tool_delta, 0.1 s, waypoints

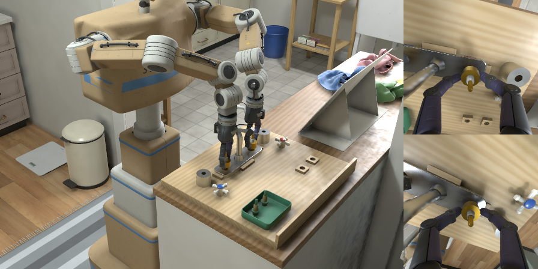R 82 889 1285, 0 100 0, -30 0 -95, 33, tips 0 -25 146, 0 25 147. L 179 889 1400, 0 100 0, 45 0 89, 33, tips 0 25 146, 0 -25 147. Base. Camera 960, 0 52 85, 100 0 0

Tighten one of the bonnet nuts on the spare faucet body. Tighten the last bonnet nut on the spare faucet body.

R499501500500500499492t500505500i500496500 L500500500500500500493t500496500i500504500
